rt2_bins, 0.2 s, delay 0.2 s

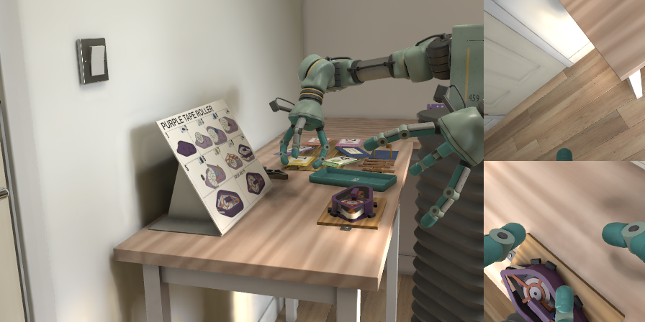R 473 -215 127, 38 37 -85, -50 -69 -53, 73, tips 0 -45 147, 38 22 147, -39 22 146. L 505 280 203, 57 -52 -64, -72 -69 -8, 142, tips 0 82 147, 71 -41 147, -71 -41 147. Base. Camera 1013 1015 441, -30 -93 -23, -95 31 -4

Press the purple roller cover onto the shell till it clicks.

0 142 114 131 139 116 128 123 128 128 128 128 128 128 128 128 128 128 128 128 128 128 128 0 128 128 128 128 128 128 128 128 128 128 128 128
